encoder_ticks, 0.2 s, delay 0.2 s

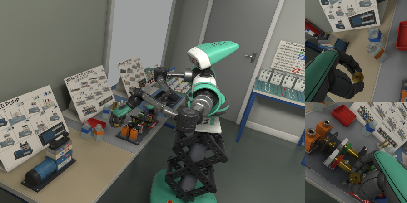R joints 91 0 -95 114 50 -108 121, 336 118 94, -1 1 -100, 98 -19 -1, 19, tips 14 31 124, 24 65 125, 6 65 126, -10 43 56, -22 42 51. L joints 102 77 -96 121 53 -78 78, 501 332 136, 0 1 -100, -87 -49 0, 18, tips 15 -30 124, 23 -63 125, 6 -63 125, -10 -43 56, -22 -42 51. Torso joints 226. Base. Camera 255 1543 882, 6 -91 -42, -98 -14 17
3086,2044,966,3344,2621,814,3423,19,14,31,124,24,65,125,6,65,126,-10,43,56,-22,42,51,3207,2923,958,3425,2653,1155,2935,18,15,-30,124,23,-63,125,6,-63,125,-10,-43,56,-22,-42,51,226,0,0,2048

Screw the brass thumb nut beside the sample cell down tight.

3085,1989,972,3282,2674,738,3549,24,15,28,124,25,68,125,6,68,125,-10,42,56,-21,42,51,3209,2925,960,3427,2655,1154,2935,3,18,-53,116,22,-49,120,6,-53,121,-11,-43,56,-22,-42,50,225,0,0,2048
